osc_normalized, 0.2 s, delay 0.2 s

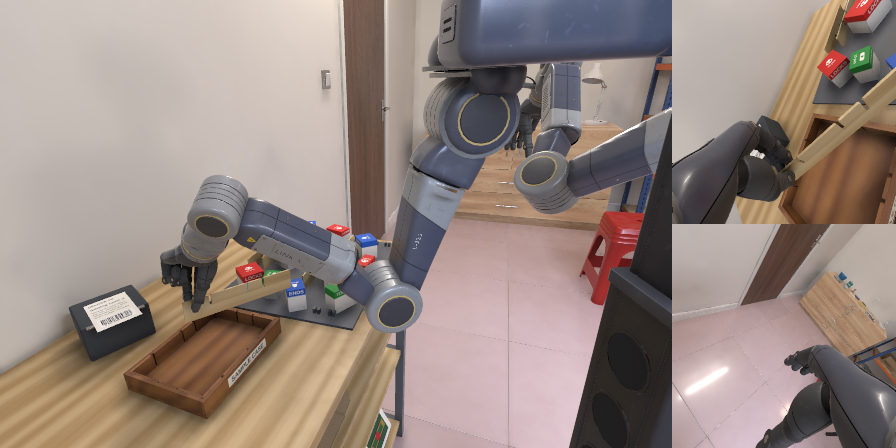R 533 -64 1058, 0 0 -100, 100 0 0, 96, tips 15 -12 123, 21 106 124, 4 106 125, -13 107 122, -28 104 102. L 98 652 906, -10 23 -97, -82 -57 -6, 0, tips 15 -40 124, 23 -54 125, 7 -54 125, -10 -43 56, -22 -42 51. Base. Camera -450 377 1259, 93 4 -37, 2 -100 -5

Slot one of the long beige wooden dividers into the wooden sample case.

[0.000, 0.000, 0.000, 0.000, 0.000, 0.000, -1.00, 0.000, 0.000, 0.000, 0.000, 0.000, 0.000, 0.000, 0.000, 0.000, 0.000, 0.000, 0.000, 0.000, 0.000, 0.000, -0.144, 0.071, -0.135, -0.006, -0.022, 0.309, 0.99, 0.000, 0.000, 0.000, 0.000, 0.000, 0.000, 0.000, 0.000, 0.000, 0.000, 0.000, 0.000, 0.000, 0.000, 0.000, 0.000, 0.000, 0.000]
